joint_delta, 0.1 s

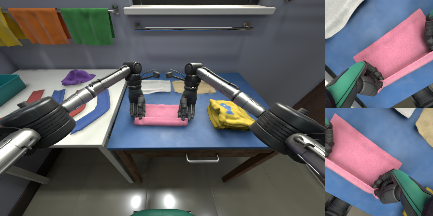R joints 80 18 -64 55 77 -107 39, 528 -99 778, -84 10 -53, 53 -1 -85, 0, tips 17 43 123, 29 53 125, 5 54 125, -12 49 122, -27 51 109. L joints 84 16 -70 51 80 -106 35, 535 102 779, -85 -4 -53, -53 1 85, 0, tips 15 -44 122, 23 -57 126, 4 -56 125, -12 -50 122, -27 -52 109. Torso joints 164. Base. Head 0 33. Camera 187 0 1205, 69 0 -72, 0 -100 0

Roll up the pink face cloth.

R485550505612472538543500t499493500i492509500m499512500r499518502l497515502 L486560508626474541551500t500509501i498494499m500489500r499483501l498486502 B500500500
